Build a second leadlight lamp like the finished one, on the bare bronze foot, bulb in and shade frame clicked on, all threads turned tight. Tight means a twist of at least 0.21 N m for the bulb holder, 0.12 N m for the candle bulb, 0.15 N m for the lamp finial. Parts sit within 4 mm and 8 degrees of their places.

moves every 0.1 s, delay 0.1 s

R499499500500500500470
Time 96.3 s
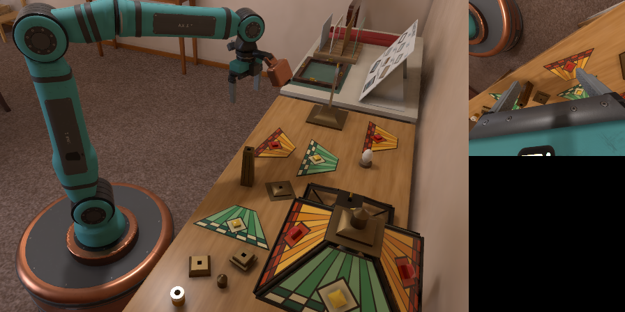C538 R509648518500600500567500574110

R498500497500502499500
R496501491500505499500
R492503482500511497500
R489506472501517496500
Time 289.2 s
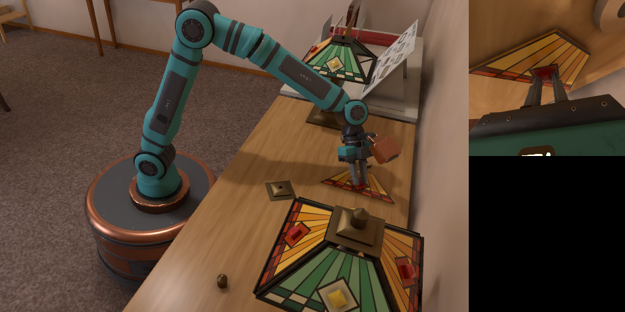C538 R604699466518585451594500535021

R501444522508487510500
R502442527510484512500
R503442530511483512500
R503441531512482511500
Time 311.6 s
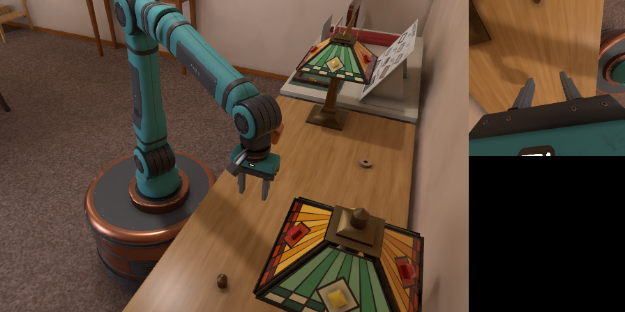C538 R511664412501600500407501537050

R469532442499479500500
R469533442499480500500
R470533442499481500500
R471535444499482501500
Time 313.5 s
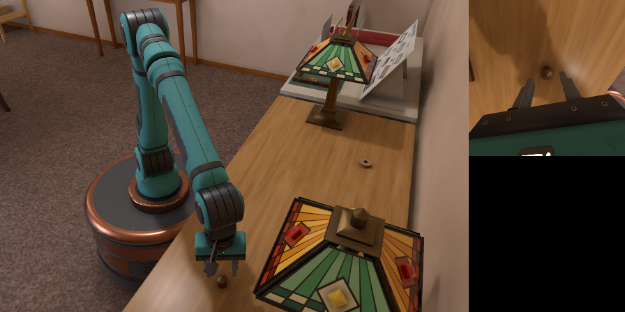C538 R493692376500600500400500496050

hold
R500506502
R500513502
R500521502
R500523502
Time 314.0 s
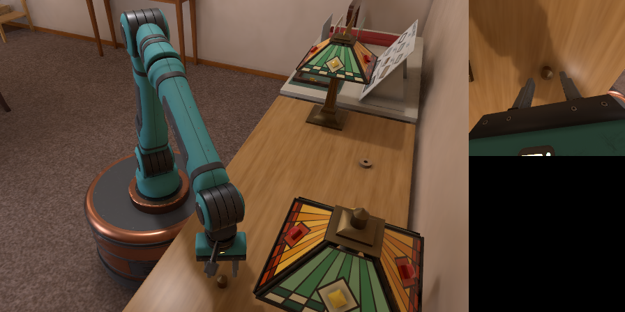C538 R493693376500600500400500496050

R500522502
R500518502
R500511502
hold
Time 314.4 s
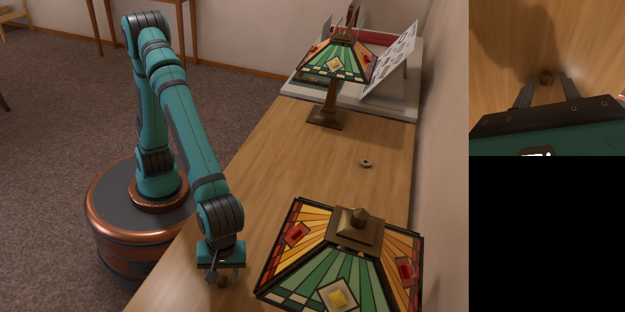C538 R493701376500600500400500496050

hold
R500499501500500501460
R500498501500500501460
R500498501500500500462
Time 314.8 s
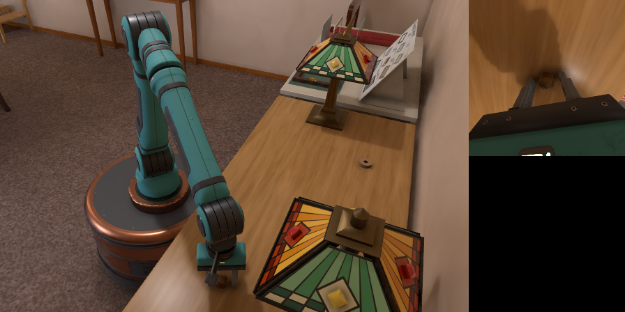C538 R493702376500600500400500496038

R500498501500500500500
hold
hold
R501489501
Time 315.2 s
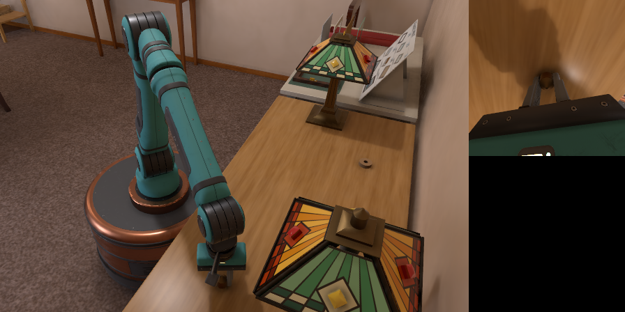C538 R493702376500600500400500497025

R502478504
R509465515500498500500
R516457528500497500500
R525455540500495500500
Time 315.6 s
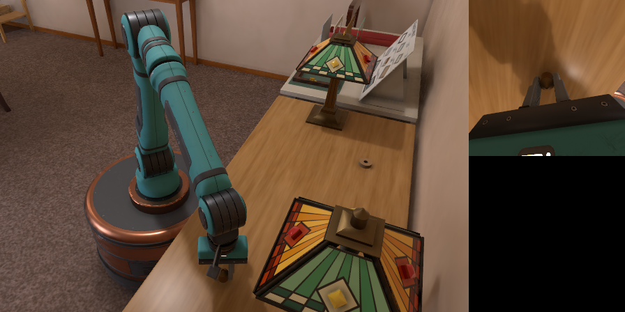C538 R495696378500600500400500496025

R529456548500494500500
R531460551500492500500
R532462554500491499500
R532463555500491499500
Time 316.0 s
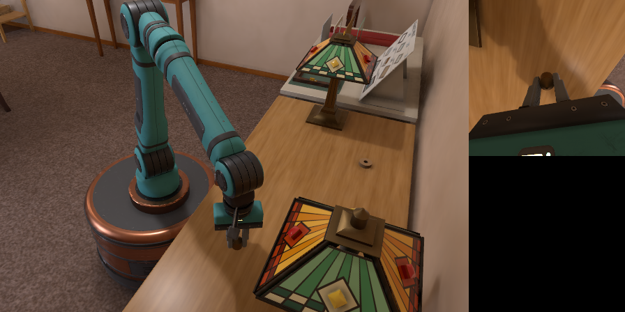C538 R504682393499600500401499489025

R532465556500491499500
R532466557501492500500
R532468557501493500500
R532468558501493500500
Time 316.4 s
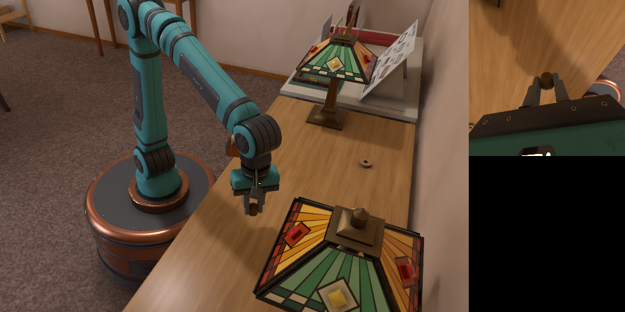C538 R514671411500600500402500479025

R532469558500494500500
R532469558500494499500
R532469558500495499500
R532470558501495499500
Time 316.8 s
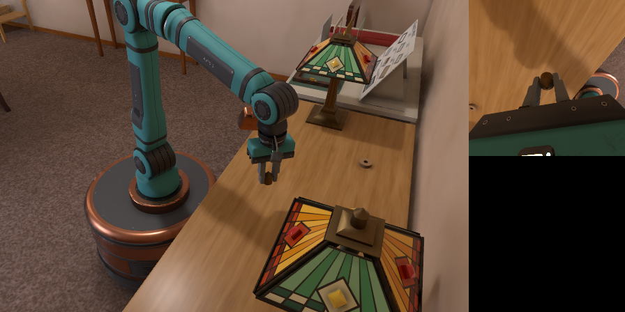C538 R524661430500600499404499472025

R532470559501495500500
R532470559501495500500
R532470559500495500500
R532470559500496499500
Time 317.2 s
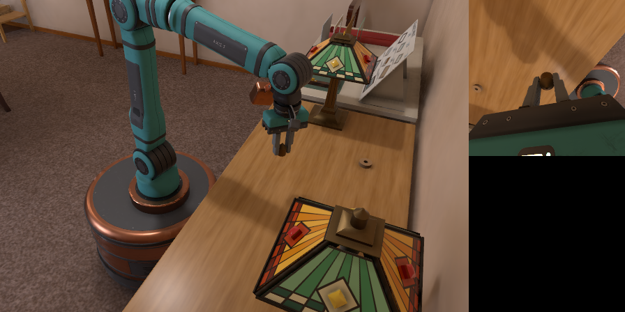C538 R534652449499600500406499467025

R532471558501496499500
R532471558501496499500
R532471558501496500500
R532470559501496500500
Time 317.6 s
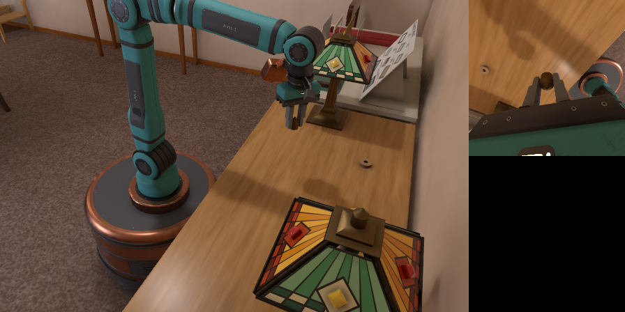C538 R544642468500600499407500463025

R532471559501496500500
R532471559500496499500
R532472559500496499500
R532472559
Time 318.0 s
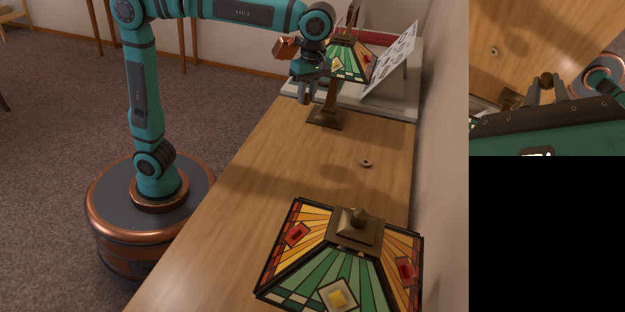C538 R555633487500600499409499459025

R532472559501497500500
R532472559501496500500
R532472559501496500500
R532472559501496500500
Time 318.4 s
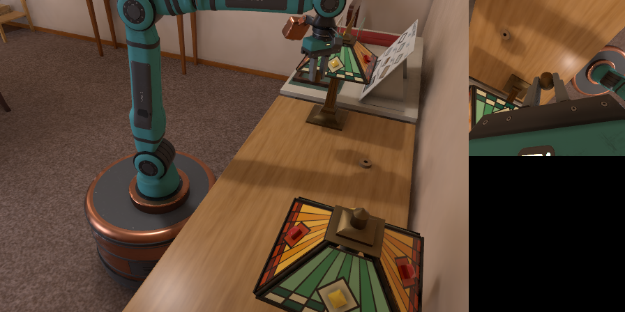C538 R563625504500600499410499456025

R532472559501496500500
R532472559501495499500
R532473559500495499500
R532473559500495499500
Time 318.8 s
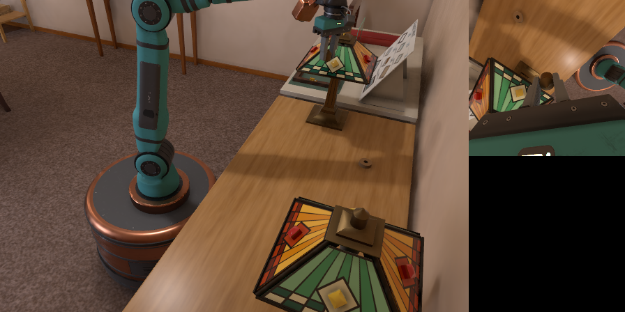C538 R575615526500600500413500451025

R532474559500495500500
R532475559501494500500
R532476560501493500500
R532478560501492500500
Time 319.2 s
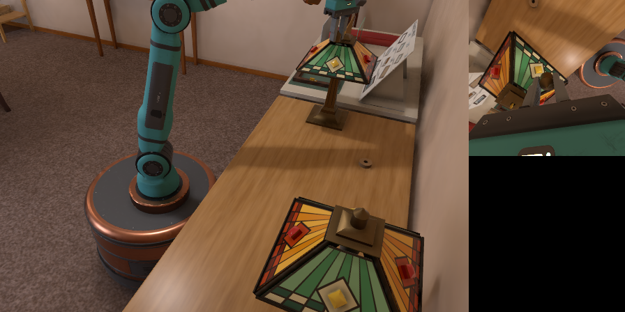C538 R584608543500600499415499447025

R531481560500490500500
R530491558500490500500
R526502552500491500500
R518514538501494500500
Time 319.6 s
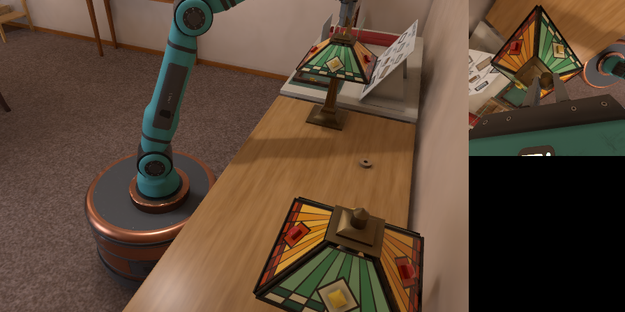C538 R596602565499600499422499437025

R510519522
R503515509
hold
hold
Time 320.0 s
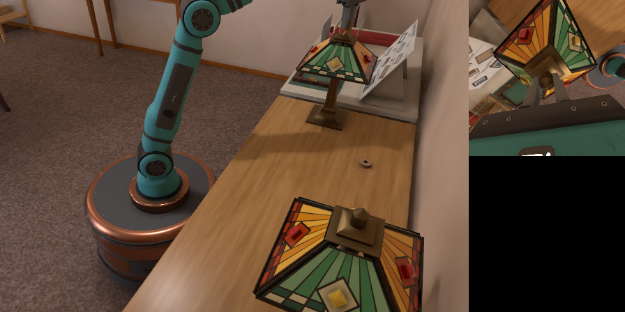C538 R600608573499600500425499434025

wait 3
R498499500
hold
R497499500500499499500
R497499500
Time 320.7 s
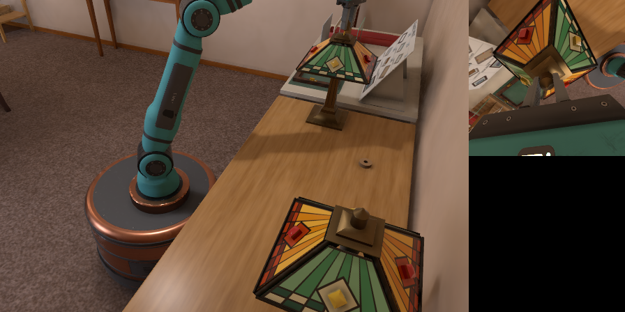C538 R600609573499600500425500434025

R496500500
R497503500
R498506500
R499507500
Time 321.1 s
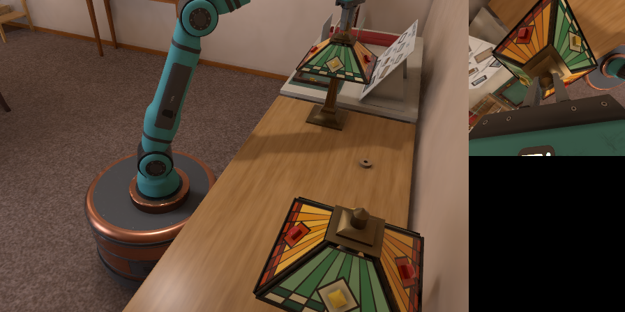C538 R599609573500600500425500434025

R499508500
R498506500
hold
hold
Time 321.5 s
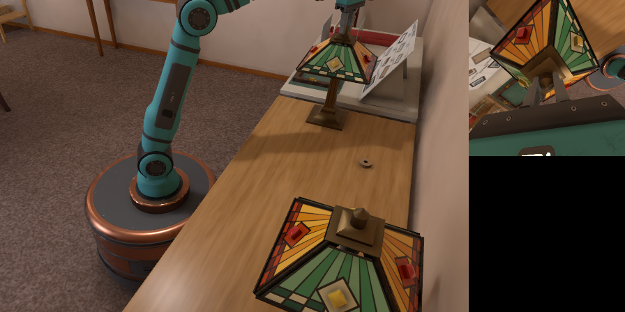C538 R599612573500600500425500434025

hold
R498498500
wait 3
R499499500500522500500
R499500500500543500500
R499500500500560500500
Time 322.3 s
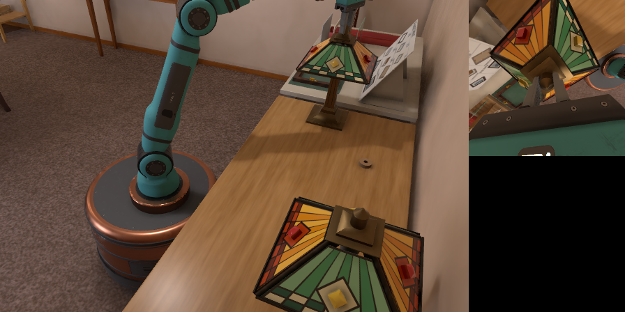C538 R599612573500600500423500437025

R499501500500566499500
R499501500500567499500
R499501500500568499500
R499501500500568499500
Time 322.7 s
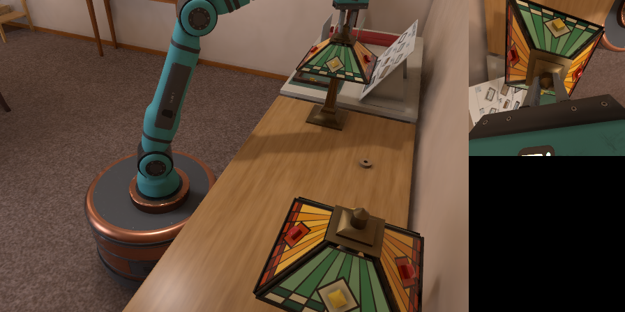C538 R599612573500600500400500502025

R499501500500568499500
R499501500500568499500
R499501500500568499500
R499501500500568499500
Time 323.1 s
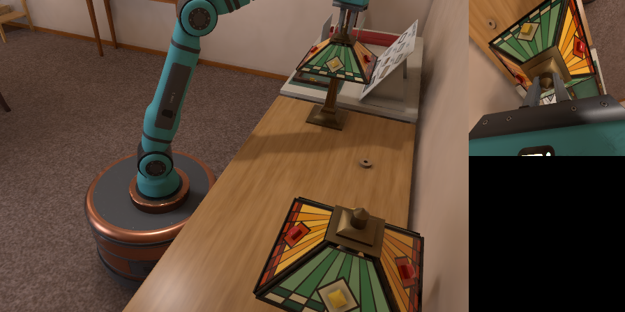C538 R599612573500600500429500571025

R499501500500568499500
R499501500500568499500
R499501499500568499500
R499501499500568499500
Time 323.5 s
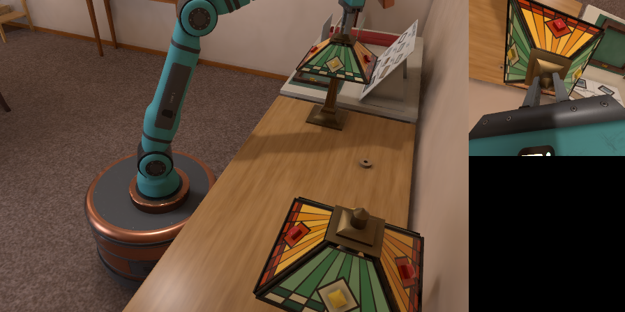C538 R599612573500600500498500600025

R499501499500568499500
R499501499500568500500
R499500500500568500500
R499500500500568500500
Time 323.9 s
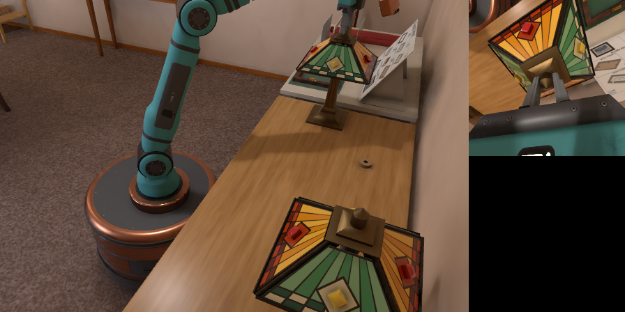C538 R599612572500600500568500573025

R499500500500568500500
R499499500500568499500
R499499499500568499500
R499498499500568499500
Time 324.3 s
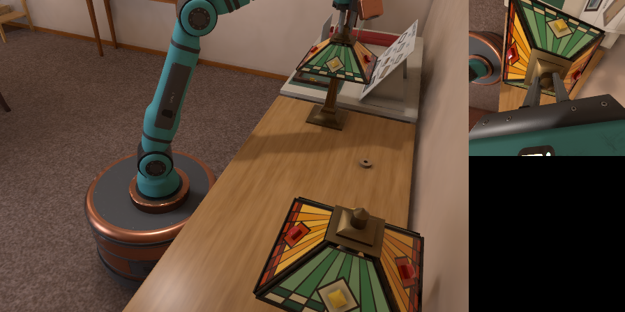C538 R599612572500600500600500505025

R499498499500568499500
R498498500500568499500
R498497500500565499500
R498497500500547499500
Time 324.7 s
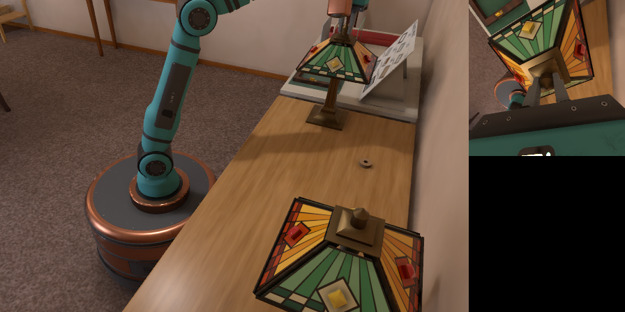C538 R599612572500600500575500434025

R499497499500526499500
hold
hold
hold
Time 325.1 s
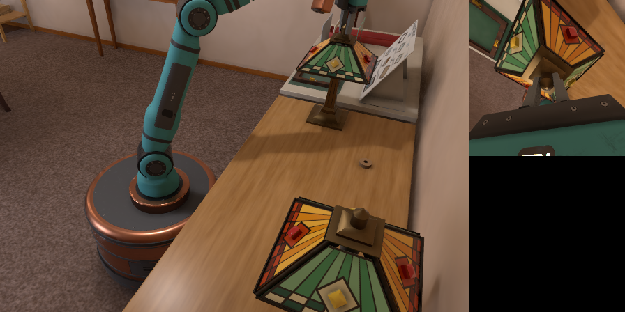C538 R599612573500600500542500409025

hold
R498498500500500500500
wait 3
R499498500500496500511
R499497500500490499500
R499497500500471499500
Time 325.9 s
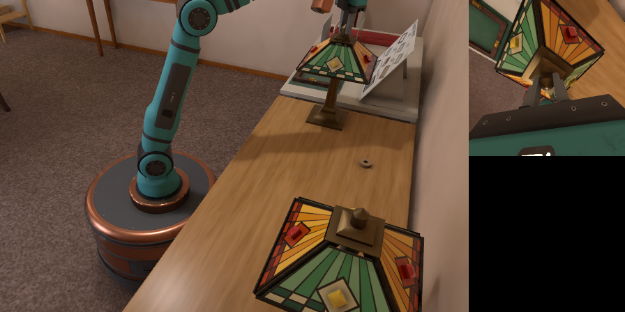C538 R599612573500600500542500409026

R498498500500451499500
R498499500499436500500
R498499500499429500500
R499499500499428500500
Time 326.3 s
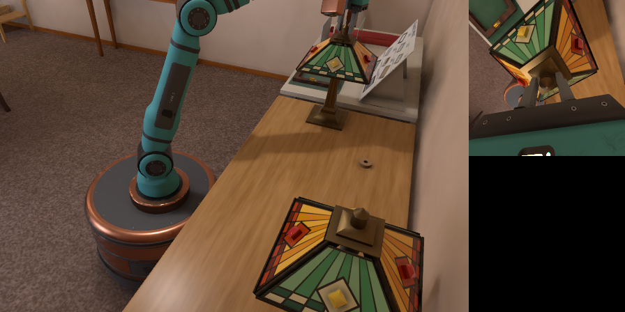C538 R599612572500600500577500436036

R499499500500427500500
R499499500500427500500
R498499500500427500500
R498498500500427499500
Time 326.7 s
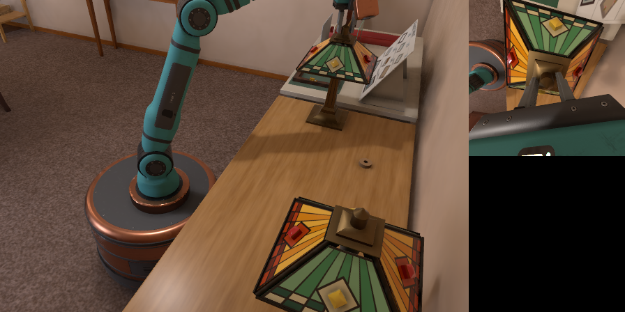C538 R599612572500600500599500513036

R498498500500427499500
R498498500500427499500
R498499500499427500500
R498499500499427500500
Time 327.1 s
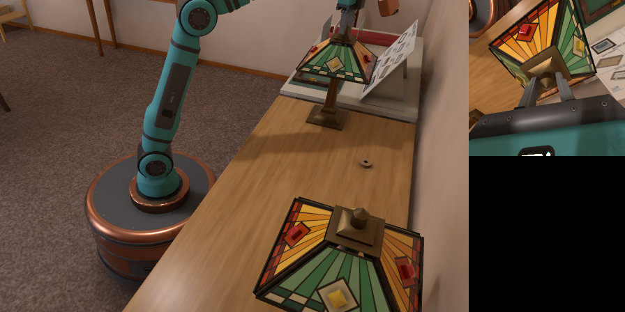C538 R599612573500600500558500582036

R499499500500427500500
R499498499500427500500
R499498499500427500500
R498498500500427500500
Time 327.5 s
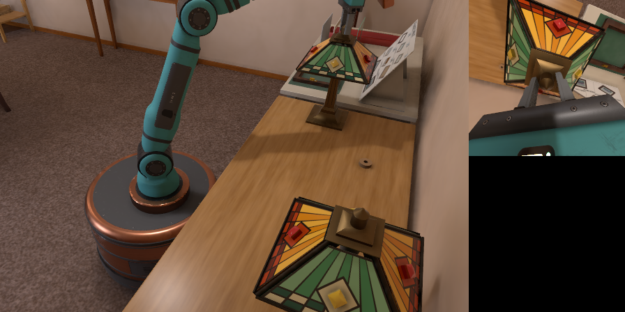C538 R599612573500600499479500598036

R498499500500428500500
R498499500500428500500
R499499500500427500500
R499498500500427501500
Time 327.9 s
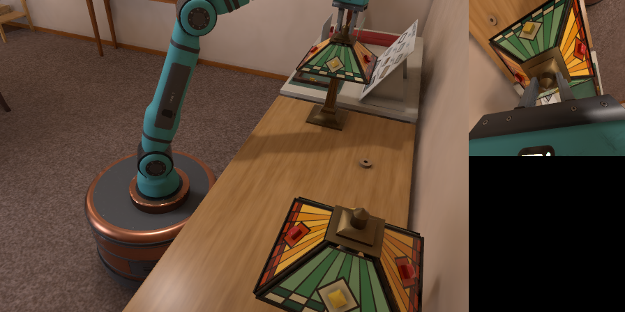C538 R599612572501600499414501551036

R499499500500427501500
R498499500500427501500
R498499500500427500500
R498498500500427500500
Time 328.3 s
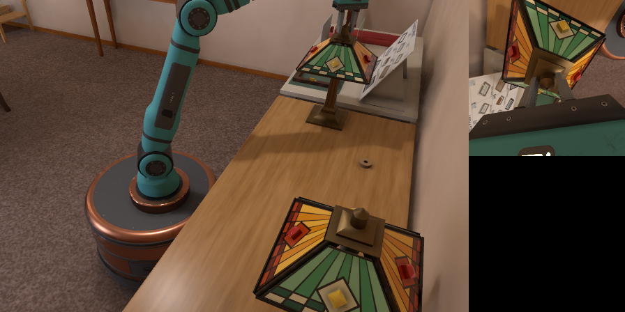C538 R599612573500600500404500471036

R499498500499427500500
R499499500499427500500
R499499500499431500500
R498499500499450500500
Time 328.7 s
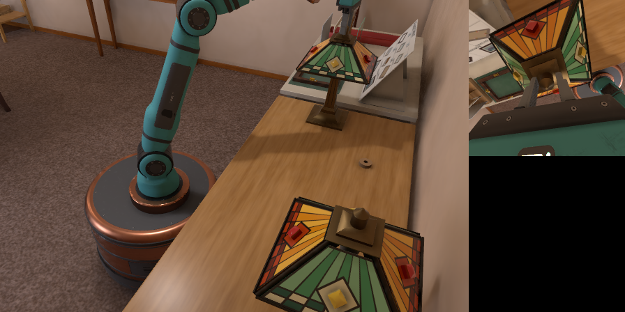C538 R599612572501600500457500410036

hold
hold
R498498500500498500480
hold
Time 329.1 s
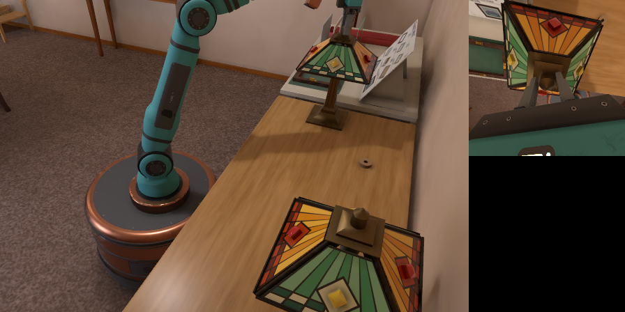C538 R599612573501600500499500400036

hold
hold
R499498500500504500500
R499498500500522500500
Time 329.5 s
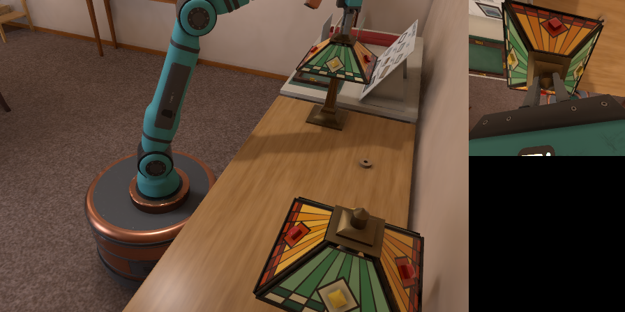C538 R599612573500600500499500400025

R499498500500543500500
R498498500500559500500
R498498500501566500500
R498498500501568500500
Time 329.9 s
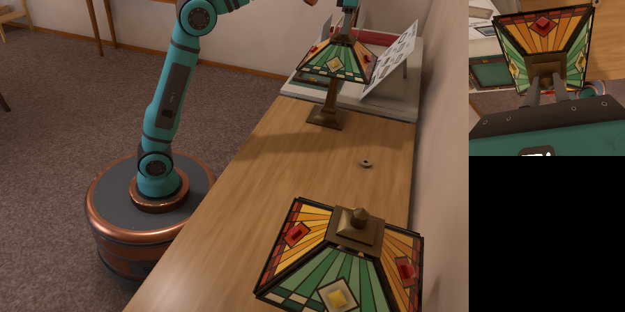C538 R599612573500600499463500407025

R499498500501568499500
R499499500501568499500
R499499500501569499500
R499499500501569499500
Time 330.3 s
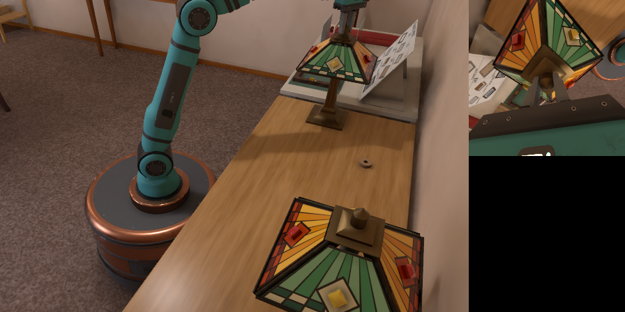C538 R599612573500600499409500459025

R498499500501569499500
R498499500501569499500
R498499500500569499500
R498499499500569499500
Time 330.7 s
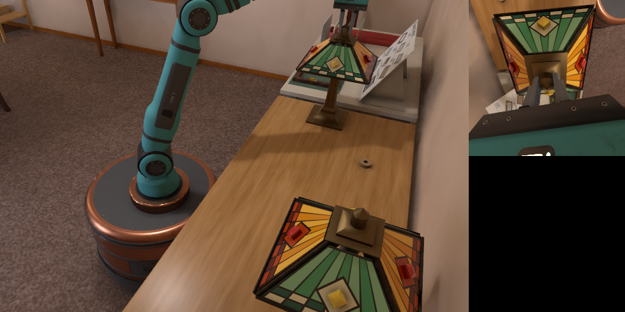C538 R599612573499600500406500535025

R498499500500568499500
R498499500500568499500
R498499500500568499500
R498499500500569499500
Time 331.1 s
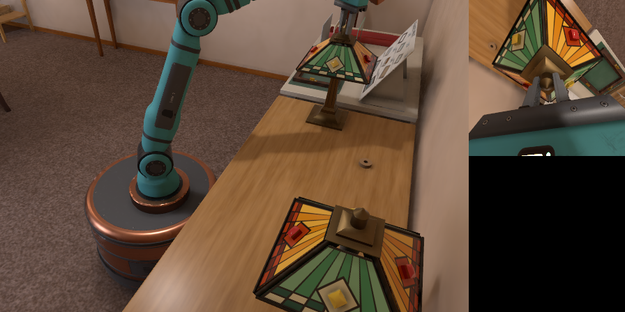C538 R599613573499600500458500591025

R498499500500569499500
R498499500500569499500
R498499500500569499500
R498499500500569500500
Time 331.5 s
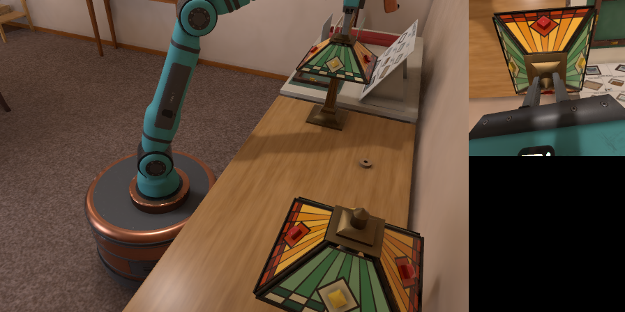C538 R599613573500600500534500594025

R498499500500569500500
R498499500500569500500
R498499500500568500500
R498499500500568500500
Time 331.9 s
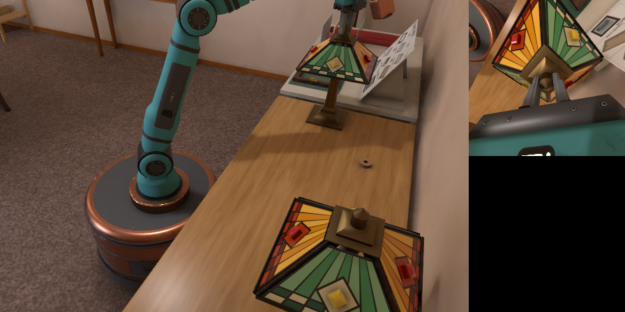C538 R599613572500600500590500543025

R498499500500568500500
R499499500500569500500
R499499500500569500500
R499499500500569500500
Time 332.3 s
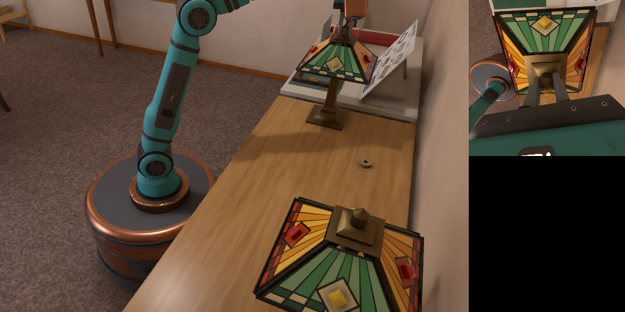C538 R599613572500600500595500468025

R499499500500565500500
R499499500500547500500
R499499500500526500500
hold
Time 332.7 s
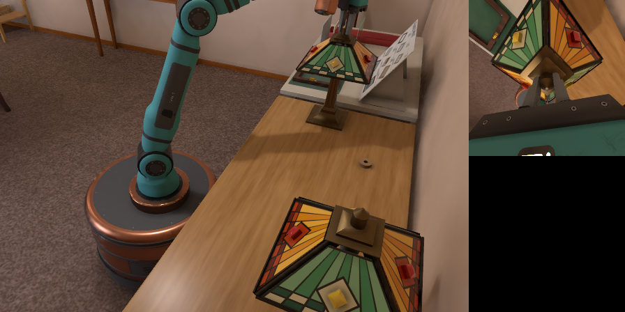C538 R599613573500600500549500413025

hold
hold
hold
R498499500500497499510
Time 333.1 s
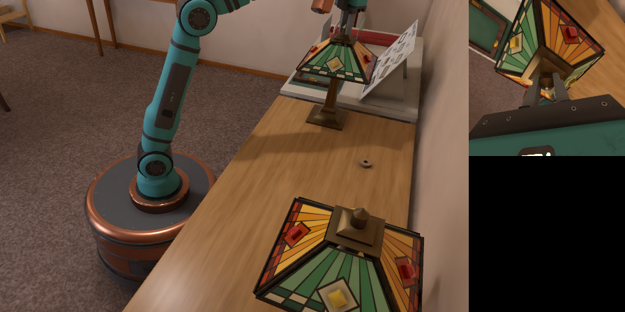C538 R599613573500600500542500409025

R498499500500490499500
R498498500500471500500
R498498500500451500500
R499498500500436500500
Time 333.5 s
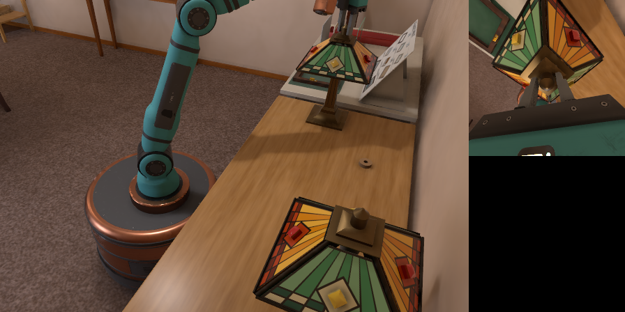C538 R599613573500600500557500418035

R498499500500430500500
R498498500499428500500
R498498500499427499500
R499498500499427499500
